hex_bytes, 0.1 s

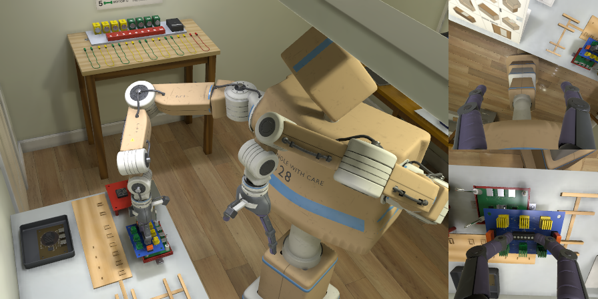R -198 1150 986, -1 100 0, 41 0 -91, 34, tips 0 -25 146, 0 26 146. L 105 862 757, 0 100 0, -74 0 67, 126, tips 0 75 146, 0 -74 147. Base. Camera 2095, 3 62 78, 100 -5 0

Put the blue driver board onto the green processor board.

894720805800800800D86800800800800800800800800800800800800000800800800800800800800800800
